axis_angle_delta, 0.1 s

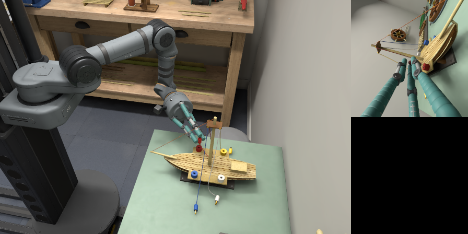R 601 -10 116, 57 -82 1, -70 -49 -52, 15. Base. Camera 650 -666 801, -14 73 -67, 98 19 0

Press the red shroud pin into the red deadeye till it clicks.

position: 0.1 0.1 -1.1; rotation: -0.62 -0.71 0.35 0.2; gripper: 0.9
base: 0.0 0.0 0.0
